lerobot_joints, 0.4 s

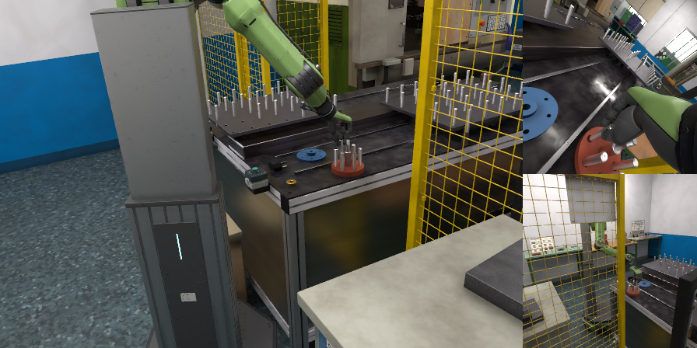R joints -15 40 79 -47 67, 347 -531 103, -4 -9 -100, 62 -78 5, 6, tips 16 35 125, 24 55 126, 7 58 127, -10 41 60. Torso joints 943. Base. Camera -1259 -327 747, 90 6 -43, 3 -100 -7
{"j1.pos": -14.9, "j2.pos": 39.8, "j3.pos": 79.1, "j4.pos": -47.3, "j5.pos": 66.6, "grip.pos": 6, "thumb_x.pos": 15.7, "thumb_y.pos": 35.3, "thumb_z.pos": 124.9, "index_x.pos": 23.6, "index_y.pos": 54.7, "index_z.pos": 125.5, "middle_x.pos": 6.8, "middle_y.pos": 58.2, "middle_z.pos": 126.7, "ring_x.pos": -9.8, "ring_y.pos": 41.3, "ring_z.pos": 60.2, "t1.pos": 942.8, "forward.pos": 0.0, "left.pos": 0.0, "turn_left.pos": 0.0}

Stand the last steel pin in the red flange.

{"j1.pos": -14.4, "j2.pos": 39.2, "j3.pos": 78.3, "j4.pos": -46.5, "j5.pos": 65.4, "grip.pos": 0, "thumb_x.pos": 15.4, "thumb_y.pos": 41.3, "thumb_z.pos": 123.2, "index_x.pos": 23.0, "index_y.pos": 53.7, "index_z.pos": 124.8, "middle_x.pos": 6.4, "middle_y.pos": 52.8, "middle_z.pos": 124.5, "ring_x.pos": -9.8, "ring_y.pos": 41.4, "ring_z.pos": 60.2, "t1.pos": 942.8, "forward.pos": 0.0, "left.pos": 0.0, "turn_left.pos": 0.0}
